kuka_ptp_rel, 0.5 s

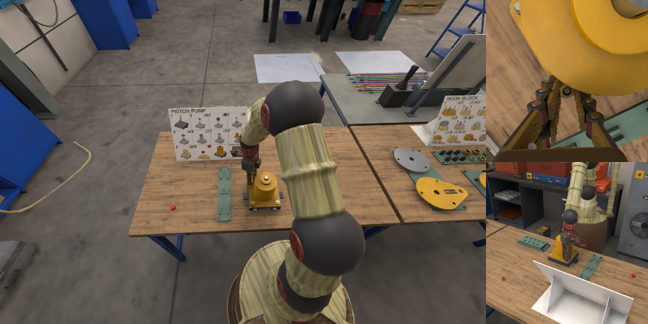R joints 9 11 39 97 -4 36 131, 508 -90 909, -7 -3 -100, -68 73 3, 19. Torso joints 252. Base. Camera 46 159 1737, 56 -25 -79, -40 -92 0

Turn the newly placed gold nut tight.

PTP_REL {A1 0.10, A2 0.09, A3 0.01, A4 -0.04, A5 0.07, A6 0.07, A7 1.59}
GRIP(33.6)
